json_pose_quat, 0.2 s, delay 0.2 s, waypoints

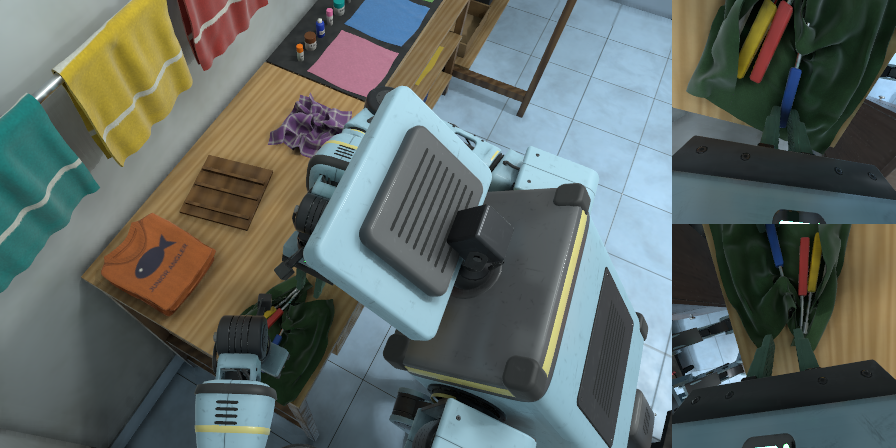R 434 60 858, 3 28 -96, 100 -6 1, 28. L 456 224 819, 0 -5 -100, -100 1 0, 12. Base. Camera 217 372 1811, 21 -43 -88, -91 -41 -2
{"right": {"position": [0.434, 0.060, 0.858], "rotation": [0.092, -0.719, -0.680, -0.107], "gripper": 0.028}, "left": {"position": [0.456, 0.224, 0.819], "rotation": [0.018, 0.704, -0.710, 0.018], "gripper": 0.012}, "base": [0.000, 0.000, 0.000]}

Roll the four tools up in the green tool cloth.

{"right": {"position": [0.439, 0.080, 0.862], "rotation": [0.068, -0.723, -0.683, -0.079], "gripper": 0.032}, "left": {"rotation": [0.021, 0.703, -0.710, 0.021], "gripper": 0.008}}
